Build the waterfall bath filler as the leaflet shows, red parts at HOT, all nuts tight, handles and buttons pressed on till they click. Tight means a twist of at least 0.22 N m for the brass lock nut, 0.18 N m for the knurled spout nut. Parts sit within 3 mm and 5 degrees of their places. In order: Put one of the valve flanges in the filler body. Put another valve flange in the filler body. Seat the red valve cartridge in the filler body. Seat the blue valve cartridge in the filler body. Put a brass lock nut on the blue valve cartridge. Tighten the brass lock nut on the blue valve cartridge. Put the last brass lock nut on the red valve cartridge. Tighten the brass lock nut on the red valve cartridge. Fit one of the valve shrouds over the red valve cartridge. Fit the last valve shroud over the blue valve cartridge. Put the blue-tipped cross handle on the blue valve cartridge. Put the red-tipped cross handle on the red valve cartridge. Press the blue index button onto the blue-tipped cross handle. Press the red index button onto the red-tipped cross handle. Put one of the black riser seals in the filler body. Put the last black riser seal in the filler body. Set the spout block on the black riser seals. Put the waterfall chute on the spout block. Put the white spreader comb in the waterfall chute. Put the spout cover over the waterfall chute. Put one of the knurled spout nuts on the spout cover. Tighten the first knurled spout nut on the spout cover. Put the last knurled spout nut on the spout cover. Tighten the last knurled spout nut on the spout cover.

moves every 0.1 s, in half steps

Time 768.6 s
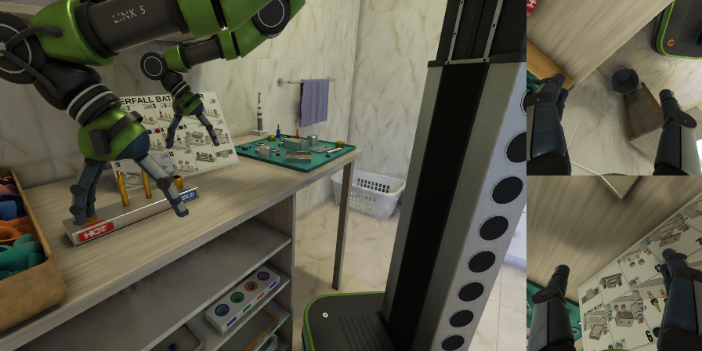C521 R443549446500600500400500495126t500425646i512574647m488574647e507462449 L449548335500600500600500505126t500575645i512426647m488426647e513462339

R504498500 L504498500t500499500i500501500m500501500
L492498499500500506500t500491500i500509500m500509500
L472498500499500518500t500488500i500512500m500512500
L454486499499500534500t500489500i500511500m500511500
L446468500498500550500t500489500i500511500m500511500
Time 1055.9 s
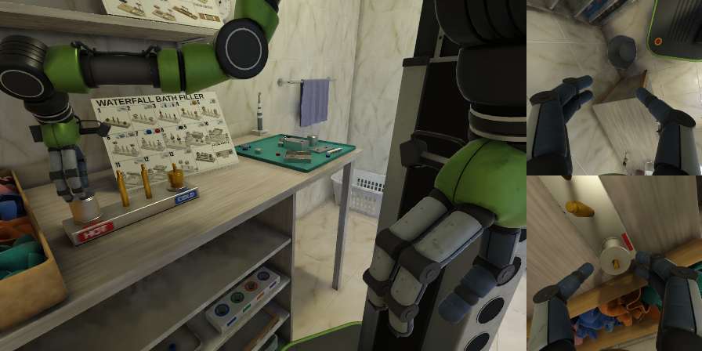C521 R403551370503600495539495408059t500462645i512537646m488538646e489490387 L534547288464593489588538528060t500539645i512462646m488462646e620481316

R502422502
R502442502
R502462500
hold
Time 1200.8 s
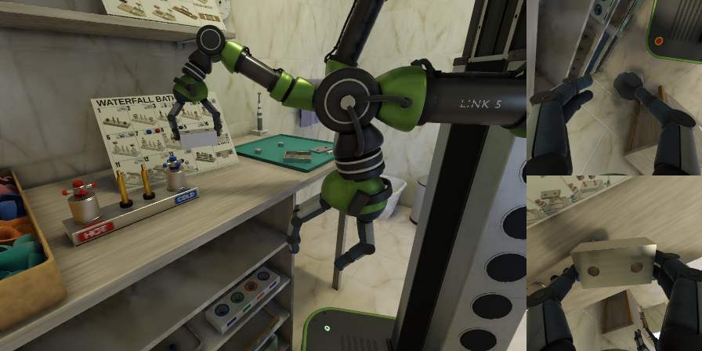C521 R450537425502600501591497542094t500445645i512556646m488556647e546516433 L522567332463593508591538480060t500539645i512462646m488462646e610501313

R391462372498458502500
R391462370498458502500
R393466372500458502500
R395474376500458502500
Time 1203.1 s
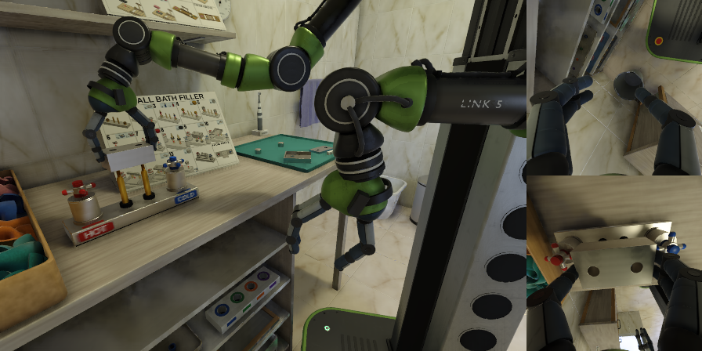C521 R421538389501600501567498574094t500445645i512556646m488556647e515497420 L522567332463593508591538480060t500539645i512462646m488462646e610501313

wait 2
R504498500502500502500
R504500500
R506504498504500504500
R504506498502500502500
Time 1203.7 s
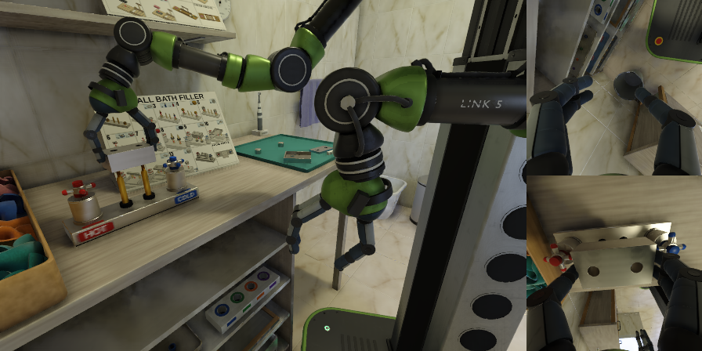C521 R421539389501600502567498574094t500445645i512556646m488556647e516498420 L522567332463593508591538480060t500539645i512462646m488462646e610501313

R504508498
R502510500
R502510500
R502510502
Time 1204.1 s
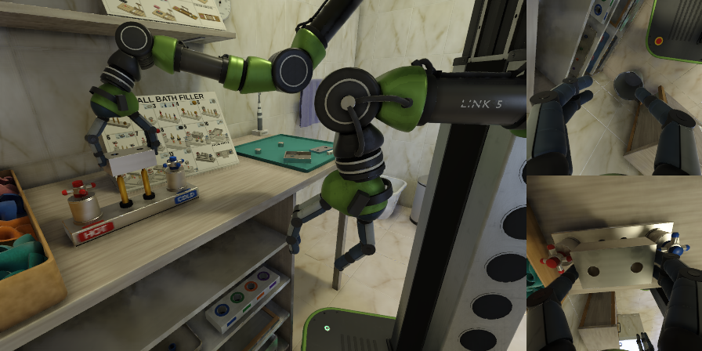C521 R421541389500600503567498574094t500445645i512556646m488556647e517498420 L522567332463593508591537480060t500539645i512462646m488462646e610501313

R502510502
R504510502
R504510500
R504510500
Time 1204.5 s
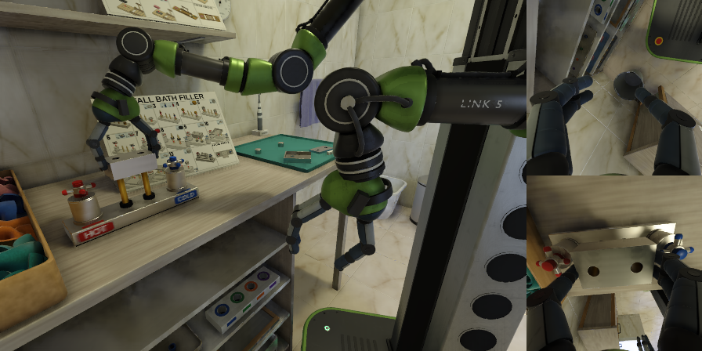C521 R421543389500600503567498574094t500445645i512556646m488556647e517499420 L522567332463593508591538480060t500539645i512462646m488462646e610501313

R502512500
R502512500
R502512500
R504514502
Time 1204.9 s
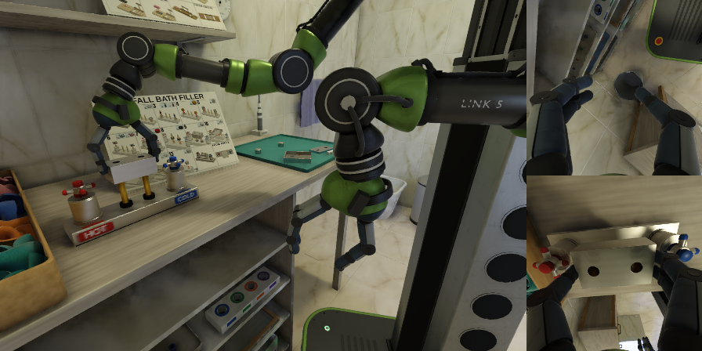C521 R421546389500600502567498574094t500445645i512556646m488556647e517499420 L522567332463593509591538480060t500539645i512462646m488462646e610501313

R504512502
R504510502
R504512502
R504512502
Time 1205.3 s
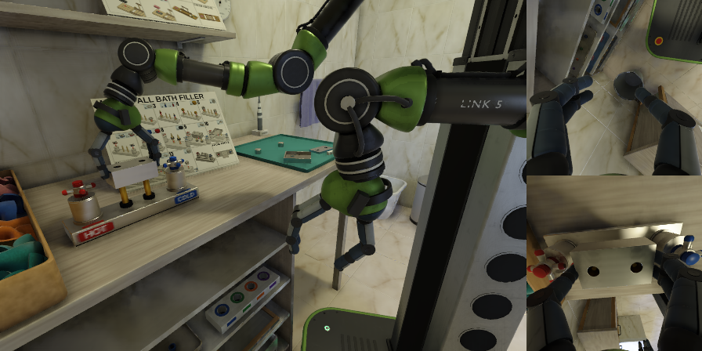C521 R421548389500600502567498574094t500445645i512556647m488556647e517499420 L522567332463593508591538480060t500539645i512462646m488462646e610501313

R504512502
R504510502
R504512502
R504512502
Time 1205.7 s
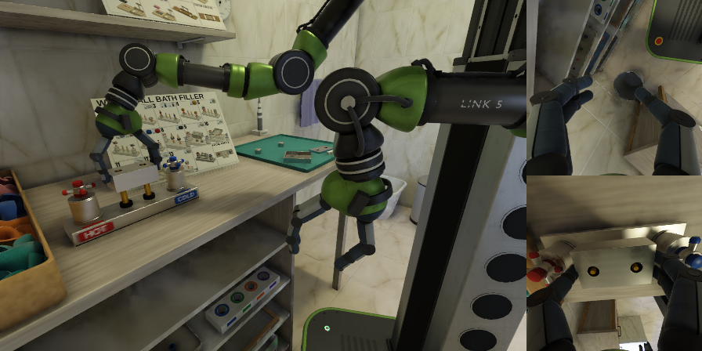C521 R421551389500600502567498574094t500445645i512556647m488556647e518499420 L522567332463593508591538480060t500539645i512462646m488462646e610501313

R504512502
R504512502
R504512502
R504512502
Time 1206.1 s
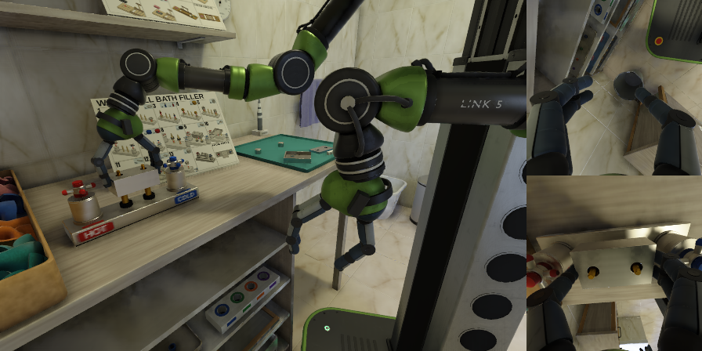C521 R421553389500600502567498574094t500445645i512556647m488556647e518499420 L522567332463593509591538480060t500539645i512462646m488462646e610501313

R504512502
R504510502
R504510504
R504512502
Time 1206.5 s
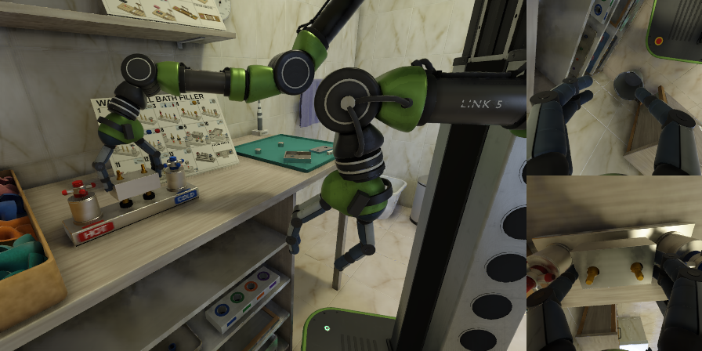C521 R421556389500600502567498574094t500445645i512556647m488556647e518499420 L522567332463593509591538480060t500539645i512462646m488462646e610501313

R504512502
R504512502
R504512502
R504512502
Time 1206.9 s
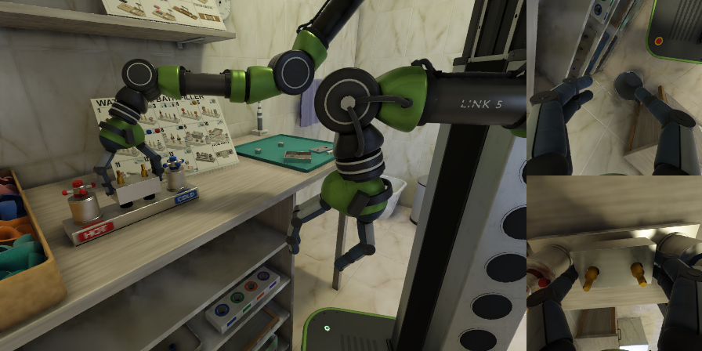C521 R421558389500600503567498574094t500445645i512556647m488556647e518499420 L522567332463593509591537480060t500539645i512462646m488462646e610501313

R504512502
R504510502
hold
hold
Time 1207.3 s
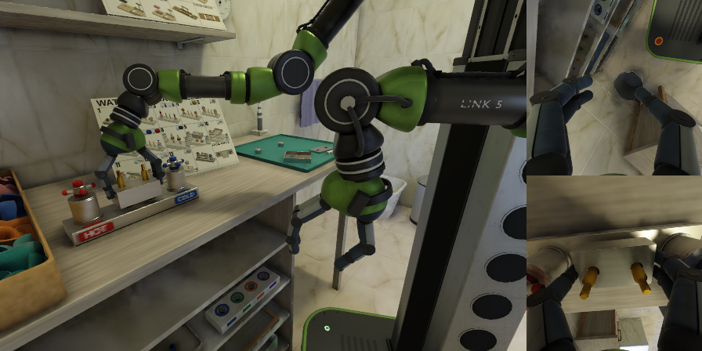C521 R421561389500600502567498574094t500445645i512556647m488556647e518499420 L522567332463593509591538480060t500539645i512462646m488462646e610501313

hold
R502496502
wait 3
R504498502t500523500i500482501m500483501
R504500502t500507501i500495501m500495501
Rt500499500i500501500m500501500
R504502502t500498500i500502500m500502500
Rt500497500i500503500m500503500
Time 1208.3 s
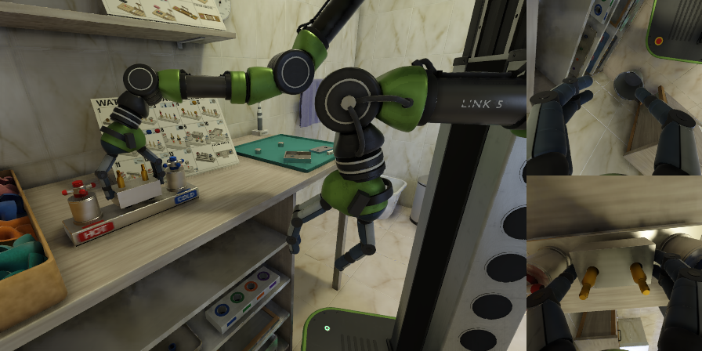C521 R421561389500600503567498574099t500442645i512558647m488558647e517499420 L522567332463593508591538480060t500539645i512462646m488462646e610501313

Rt500496500i500504500m500504500
Rt500491500i500506500m500506500
Rt500493500
Rt500497501
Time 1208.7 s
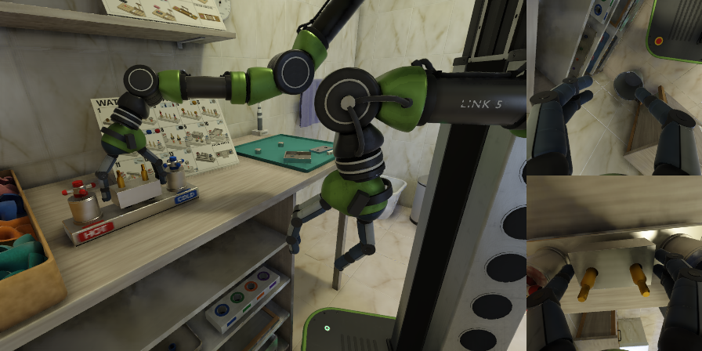C521 R421561389500600503567498574113t500434645i512564647m488564647e518499420 L522567332463593508591538480060t500539645i512462646m488462646e610501313

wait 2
R502496500
R502488500
R502468502
R502444502
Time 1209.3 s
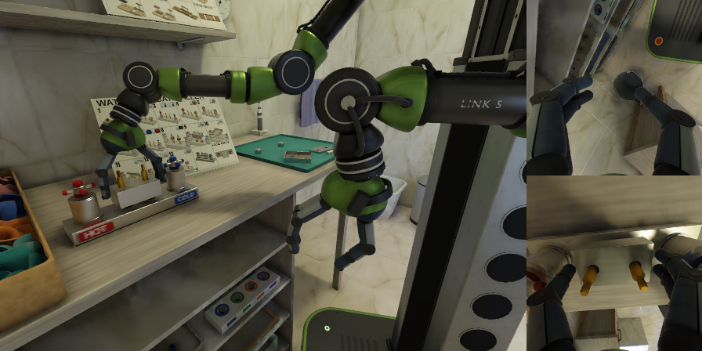C521 R421558389500600503567498574112t500435646i512564647m488564647e518499420 L522567332463593508591538480060t500539645i512462646m488462646e610501313

R502418502
R504404500
R504412500
R506434500
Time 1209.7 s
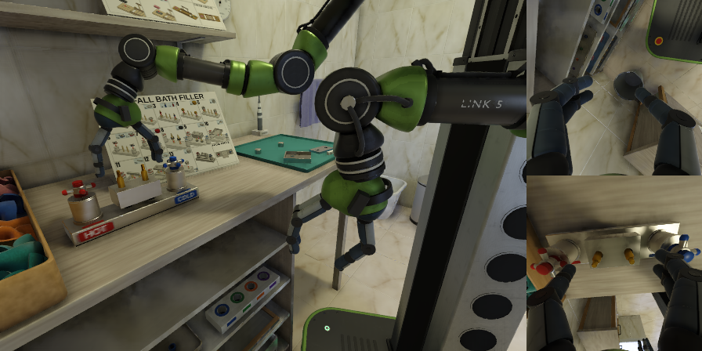C521 R422545389500600503567498574112t500435646i512564647m488564647e517499420 L522567332463593508591538480060t500539645i512462646m488462646e610501313

R504460502
hold
hold
R502496500
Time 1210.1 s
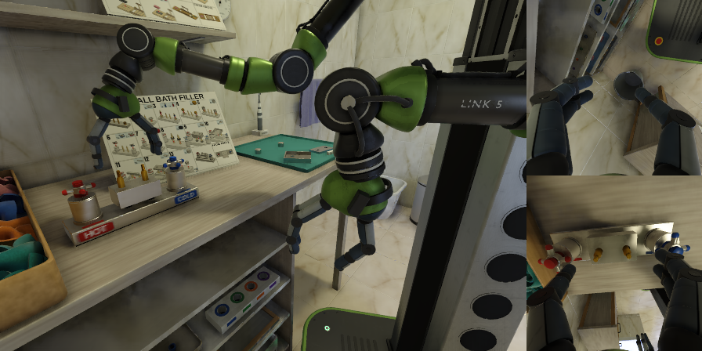C521 R422541389500600503567498574112t500435646i512564647m488564647e517499420 L522567332463593508591538480060t500539645i512462646m488462646e610501313

hold
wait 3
L502496500
R502500502e502492500 L502490500e498492500
Re502486500 L502484500e498486500
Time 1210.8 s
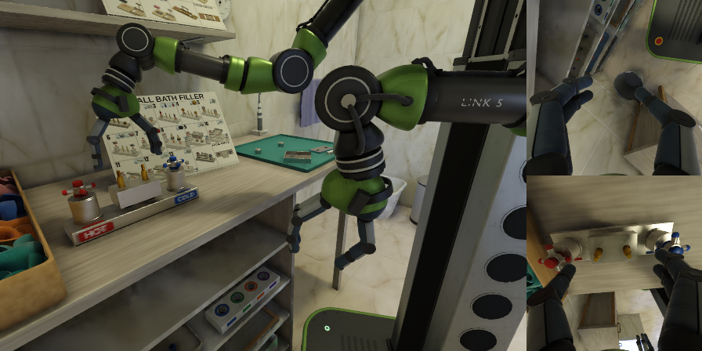C521 R422541389500600503567498574112t500435646i512564647m488564647e517499420 L522566332463593508591538480060t500539645i512462646m488462646e610501313

Re504478500 L502478502e498476500
R504500500e504474500 L502472502e498472500
Re504468500 L502464502e498466500
Re504462500 L502458500e500460500
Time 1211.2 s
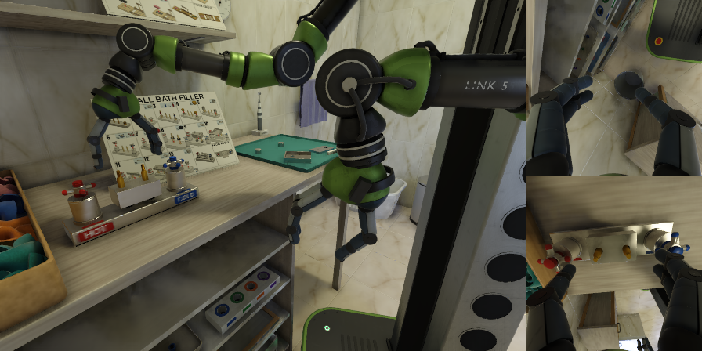C521 R422541389500600503567498574112t500435646i512564647m488564647e517495420 L522561332463593509591538480060t500539645i512462646m488462646e610497313

R502500500e504456500 L502454500e500454502
Re502452500 L502450500e500450502
Re502448500 L502446500e500448500
Re502446500 L502442500e498446500
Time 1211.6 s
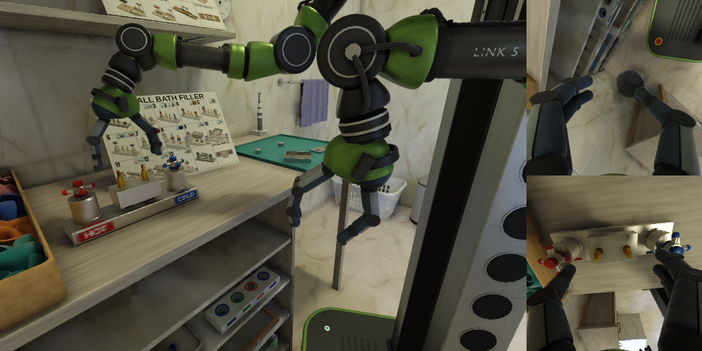C521 R422542389500600503567498574112t500435646i512564647m488564647e518487420 L522553332463593508591538480060t500539645i512462646m488462646e610489313

Re500444500 L502440500e498444500
Re498442500 L502440500e498444500
Re496440500 L502442502e498444500
Re494438500 L502442502e498444500
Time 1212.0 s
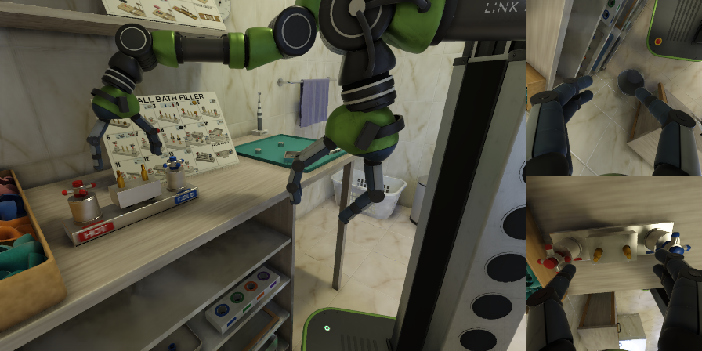C521 R422542389500600503567498574112t500435646i512564647m488564647e518478420 L522544332463593508591538480060t500539645i512462646m488462646e610480313

Re492436499 L502444502e498444500
Re490434497 L502448500e500444500
Re490438497 L502452500e500448500
R502496500e488444497 L502456500e500454500
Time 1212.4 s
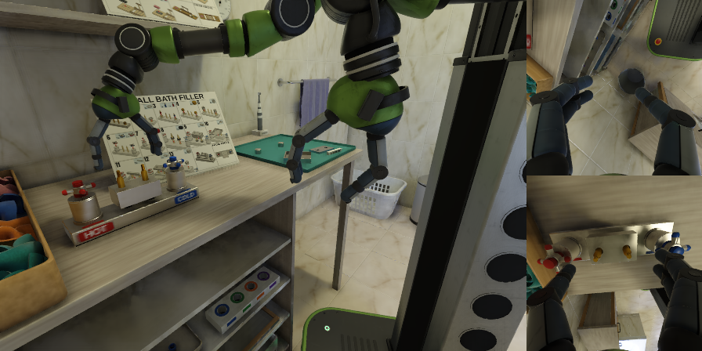C521 R422542389500600503567498574112t500435646i512564647m488564647e516468419 L522536332463593508591538480060t500539645i512462646m488462646e610471313

Re490452497 L502460500e500462500
Re490458497 L502466500e500468500
Re492466499 L502472500e500474500
R502496502 L504480502e500482500
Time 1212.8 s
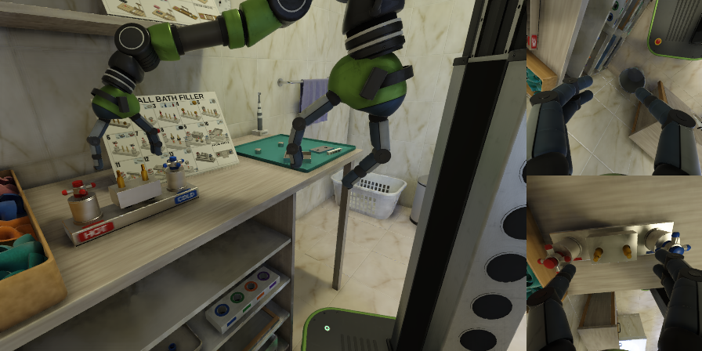C521 R422542389500600503567498574112t500435646i512564647m488564647e514461419 L521530332463593508591538480060t500539645i512462646m488462646e610465313

R502496502 Le500490500
hold
L502496500
hold
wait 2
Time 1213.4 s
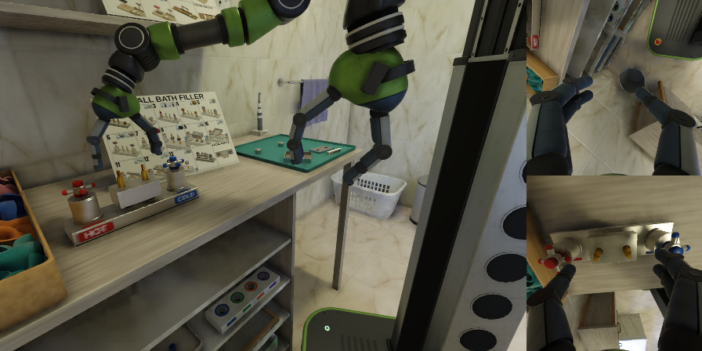C521 R422541389500600503567498574112t500435646i512564647m488564647e514459419 L522529332463593508591538480060t500539645i512462646m488462646e610464313

R508478505
R519464515500498500500
R545462539500494500500
R577478564500490500500
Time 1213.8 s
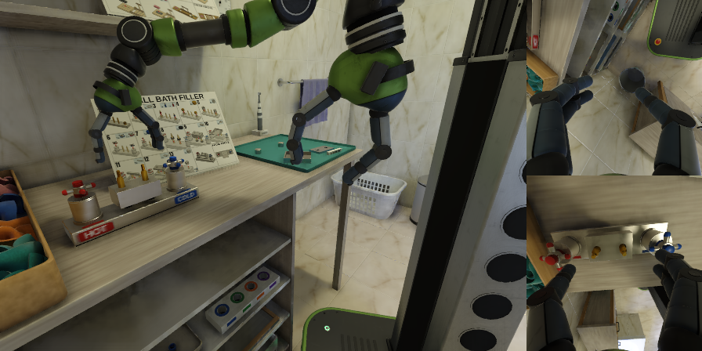C521 R424538391500600503566498575112t500435646i512564647m488564647e519463421 L521529332463593509591537480060t500539645i512462646m488462646e610464313

R602496588500486500500
R617508601500482500500
R624516608500482498500
R626522608500482498500
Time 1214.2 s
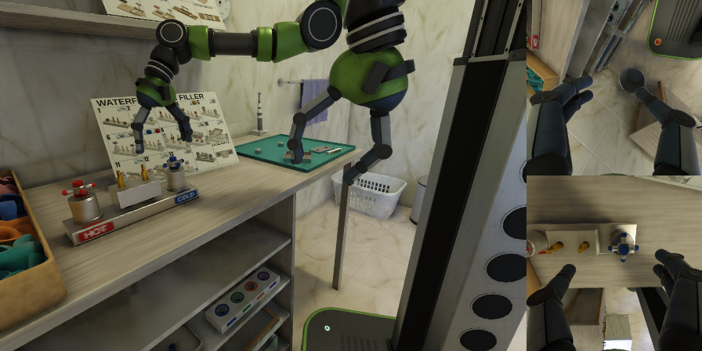C521 R440538406499600502560498580112t500435646i512564647m488564647e537475429 L522529332463593509591538480060t500539645i512462646m488462646e610464313

R626524608500482498500
R626524608500482498500
R626524608500482498500
R626524608500482498500
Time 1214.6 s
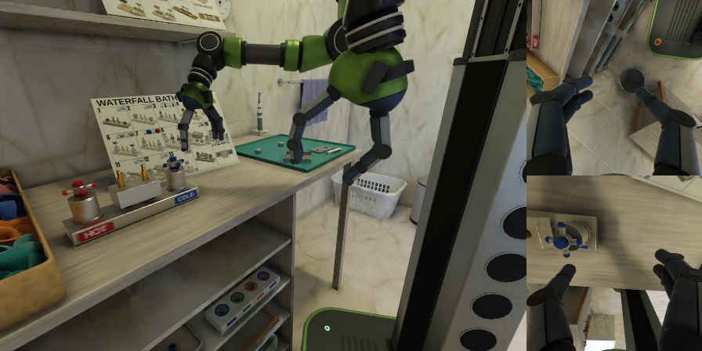C521 R460542424499600502552498586112t500435646i512564647m488564647e555482434 L522529332463593508591538480060t500539645i512462646m488462646e610464313

R626526608500482498500
R626526608500482498500
R624526606500482498500
R624524606500480498500
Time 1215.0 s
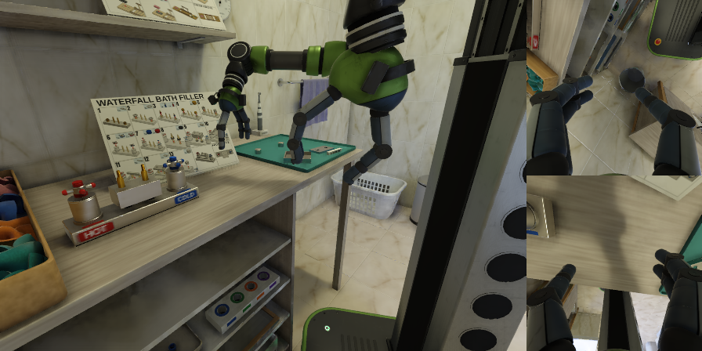C521 R479546442499600502543499590112t500435646i512564647m488564647e570484435 L522529332463593508591538480060t500539645i512462646m488462646e610464313

R624524606500480498500
R624526606500482498500
R624526606500482498500
R624526606500482498500
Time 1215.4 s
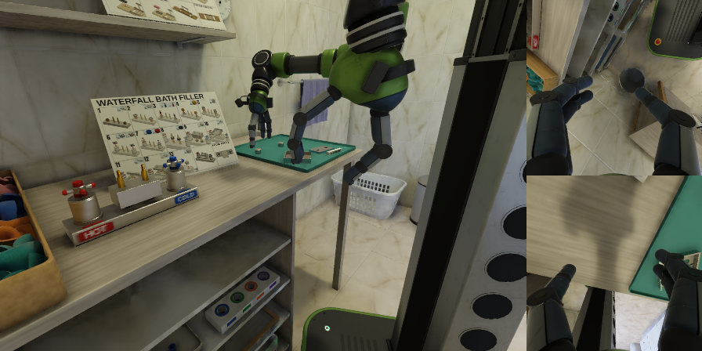C521 R499550459499600501533499594112t500435646i512564647m488564647e579484432 L522529332463593508591538480060t500539645i512462646m488462646e610464313

R624526608502482498500
R622528607502482498500
R621530603504484498500
R613532597506486498500
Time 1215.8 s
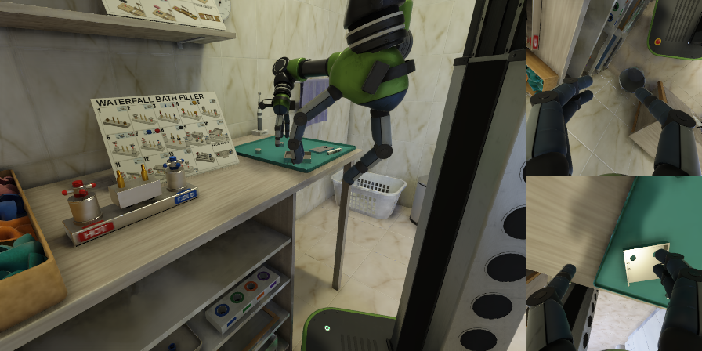C521 R518554477499600501523499597112t500435646i512564647m488564647e579484430 L522529332463593508590538480060t500539645i512462646m488462646e610464313

R596536581506488498500
R575542564504490498500
R547542542500492496500
R524536522498494496500
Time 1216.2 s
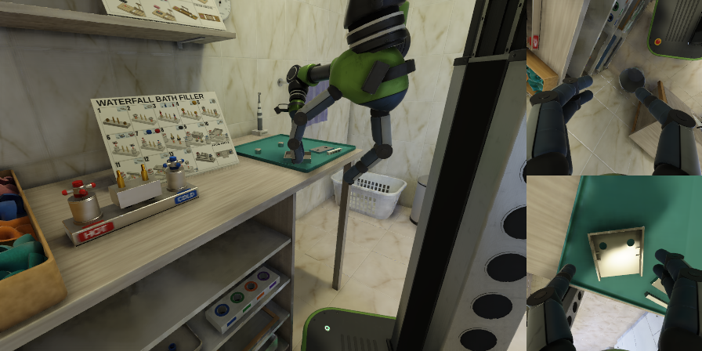C521 R531560488499600503518497598112t500435646i512564647m488564647e577484432 L522529332463593508590538480060t500539645i512462646m488462646e610464313

R509526509
R504516502498498498500
hold
R500502500
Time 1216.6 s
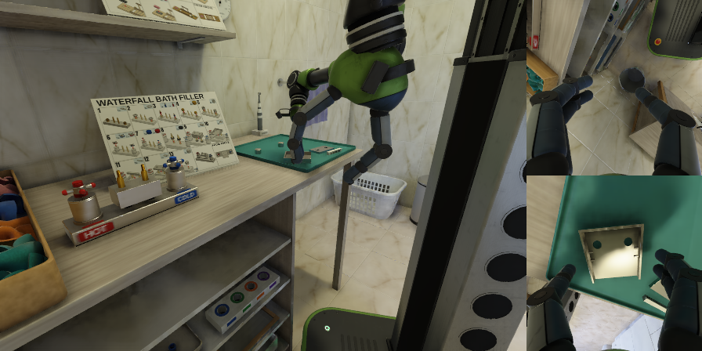C521 R532564490500600502516498599112t500435646i512564647m488564647e576484434 L522529332463593508591538480060t500539645i512462646m488462646e610464313

hold
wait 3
R498500498
hold
hold
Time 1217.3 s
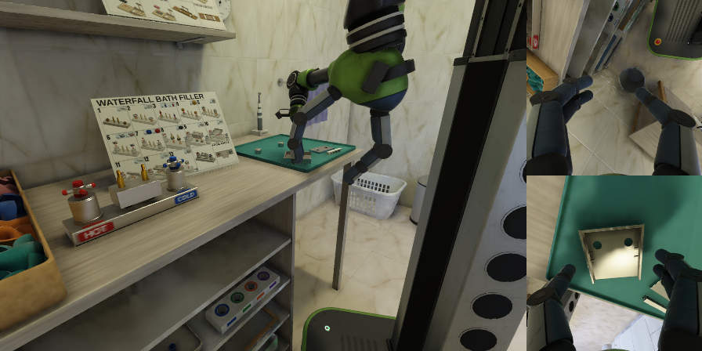C521 R532564490500600502516498599112t500435646i512564647m488564647e576484434 L522529332463593508591538480060t500539645i512462646m488462646e610464313

R500500498
R500500498
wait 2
R500508498
R502518500
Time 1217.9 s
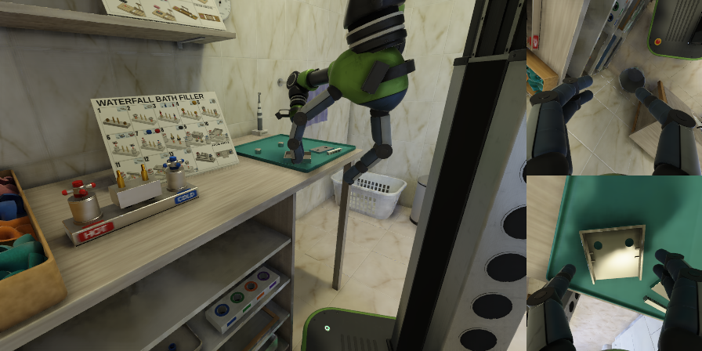C521 R532565489500600502516498599112t500435646i512564647m488564647e576484434 L522529332463593508590538480060t500539645i512462646m488462646e610464313

R502532500
R502542500500502498500
R502544500
R500538500
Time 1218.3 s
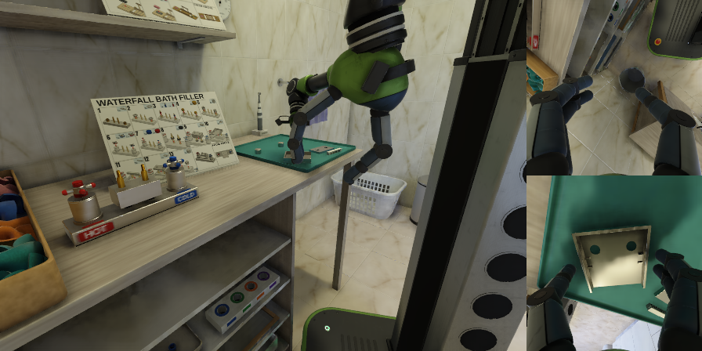C521 R532571489501600501517498599112t500435646i512564647m488564647e575484436 L522529332463593508590538480060t500539645i512462646m488462646e610464313

R500526498500500500500
R500516498
hold
hold
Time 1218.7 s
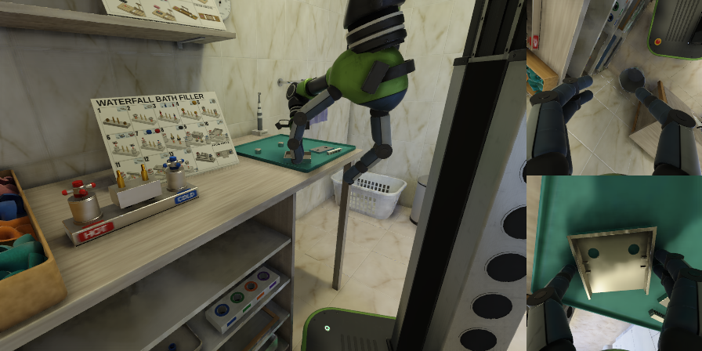C521 R532574489501600501517499599112t500435646i512564647m488564647e574484437 L522529332463593508591538480060t500539645i512462646m488462646e610464313

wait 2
Rt500504500i500495500m500496500
hold
Rm500496500
Rt500504500i500495500m500496500
Ri500495500m500496500
Rt500504500i500495500m500496500
Rt500504500i500501500m500495500
